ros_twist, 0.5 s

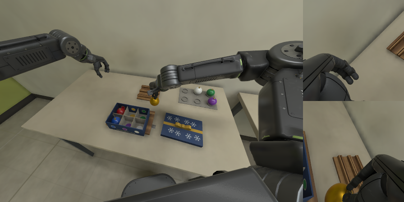R 496 -95 143, 0 0 -100, 97 26 0, 1, tips 13 28 104, 14 46 106, 5 37 55, -8 36 48, -18 34 44. L 638 151 222, 0 0 -100, -89 46 0, 38, tips 13 -14 104, 20 -64 105, 5 -64 105, -8 -34 56, -18 -33 50. Base. Camera 131 -14 527, 65 -12 -75, -18 -98 0

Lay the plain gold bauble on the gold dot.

right_twist: {linear: {x: -0.019, y: 0.205, z: -0.001}, angular: {x: 0.00, y: 0.00, z: 0.00}}
right_gripper: {position: 0.000}
right_thumb: {thumb_x: 0.000, thumb_y: 0.000, thumb_z: 0.000}
right_index: {index_x: 0.000, index_y: 0.000, index_z: 0.000}
right_middle: {middle_x: 0.000, middle_y: 0.000, middle_z: 0.000}
right_ring: {ring_x: 0.000, ring_y: 0.000, ring_z: 0.000}
right_little: {little_x: 0.000, little_y: 0.000, little_z: 0.000}
left_twist: {linear: {x: 0.000, y: 0.001, z: 0.000}, angular: {x: 0.00, y: 0.00, z: 0.00}}
left_gripper: {position: 0.038}
left_thumb: {thumb_x: 0.000, thumb_y: 0.000, thumb_z: 0.000}
left_index: {index_x: 0.000, index_y: 0.000, index_z: 0.000}
left_middle: {middle_x: 0.000, middle_y: 0.000, middle_z: 0.000}
left_ring: {ring_x: 0.000, ring_y: 0.000, ring_z: 0.000}
left_little: {little_x: 0.000, little_y: 0.000, little_z: 0.000}
cmd_vel: {linear: {x: 0.000, y: 0.000}, angular: {z: 0.000}}
